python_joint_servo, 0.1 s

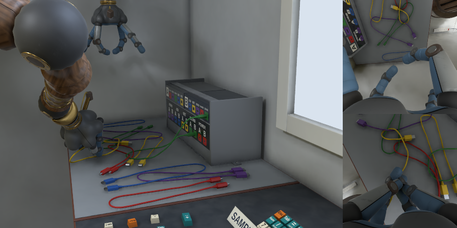R joints 38 77 -128 124 6 -40 -152, 544 86 838, 41 62 -67, 33 -79 -52, 0, tips 0 13 172, -12 23 170, -20 -12 166, 11 -17 165. L joints -45 93 81 110 -96 -97 -25, 635 326 1119, 0 0 -100, -76 -65 0, 23, tips 0 21 163, 146 0 157, 0 -21 162, -146 0 158. Torso joints 346. Base. Camera 460 -1056 1209, 27 93 -23, 96 -29 -3
right.servo_j([0.657, 1.346, -2.229, 2.172, 0.100, -0.699, -2.654])
right.gripper.move(0.000)
right.move_thumb(0.000, 0.013, 0.172)
right.move_index(-0.012, 0.023, 0.170)
right.move_middle(-0.020, -0.012, 0.166)
right.move_ring(0.011, -0.017, 0.165)
left.servo_j([-0.788, 1.616, 1.418, 1.928, -1.670, -1.687, -0.444])
left.gripper.move(0.023)
left.move_thumb(0.000, 0.021, 0.163)
left.move_index(0.146, 0.000, 0.157)
left.move_middle(0.000, -0.021, 0.162)
left.move_ring(-0.146, 0.000, 0.158)
torso.move(0.346)
base.move(0.000, 0.000, 0.000)

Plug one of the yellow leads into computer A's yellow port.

right.servo_j([0.651, 1.345, -2.229, 2.164, 0.100, -0.697, -2.651])
right.move_thumb(0.000, -0.012, 0.179)
right.move_index(0.004, 0.004, 0.176)
right.move_middle(-0.003, 0.010, 0.175)
right.move_ring(-0.012, -0.003, 0.175)
left.servo_j([-0.787, 1.616, 1.419, 1.927, -1.669, -1.687, -0.444])
left.move_middle(0.000, -0.021, 0.163)
